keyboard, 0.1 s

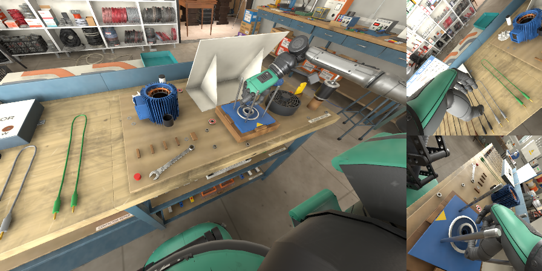R 203 330 433, -5 99 12, -91 0 -41, 22, tips 17 21 107, 17 73 108, 6 44 69, -10 41 61, -21 41 55. L -428 140 72, 0 100 0, 24 -1 -97, 40, tips 15 -19 124, 21 -74 126, 4 -75 125, -12 -75 122, -27 -77 109. Base. Head -25 43. Camera 415, 5 77 64, 100 -6 0

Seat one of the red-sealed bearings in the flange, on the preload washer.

R> r16 x1 ring 0 0 1
